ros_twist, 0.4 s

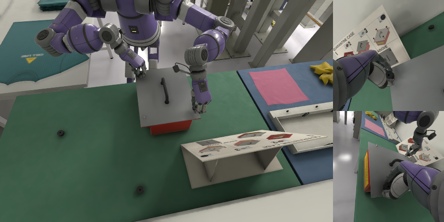R 373 86 134, 0 0 -100, 33 95 0, 21, tips 16 26 125, 23 62 125, 6 63 125, -10 43 56. L 556 374 137, 0 0 -100, -90 -44 0, 22, tips 15 -27 124, 24 -63 125, 7 -64 126, -10 -43 56. Base. Camera 965 263 731, -54 -2 -84, -8 100 2

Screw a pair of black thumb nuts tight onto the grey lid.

right_twist: {linear: {x: -0.001, y: -0.001, z: -0.007}, angular: {x: 0.00, y: 0.00, z: 0.00}}
right_gripper: {position: 0.006}
right_thumb: {thumb_x: -0.003, thumb_y: 0.001, thumb_z: 0.000}
right_index: {index_x: 0.000, index_y: 0.000, index_z: 0.000}
right_middle: {middle_x: 0.000, middle_y: 0.000, middle_z: 0.000}
right_ring: {ring_x: 0.000, ring_y: 0.000, ring_z: 0.000}
left_twist: {linear: {x: 0.001, y: 0.002, z: -0.004}, angular: {x: 0.00, y: 0.00, z: 0.00}}
left_gripper: {position: 0.007}
left_thumb: {thumb_x: 0.001, thumb_y: -0.009, thumb_z: -0.002}
left_index: {index_x: 0.000, index_y: 0.000, index_z: 0.000}
left_middle: {middle_x: -0.001, middle_y: 0.000, middle_z: 0.000}
left_ring: {ring_x: 0.000, ring_y: 0.000, ring_z: 0.000}
cmd_vel: {linear: {x: 0.000, y: 0.000}, angular: {z: 0.000}}
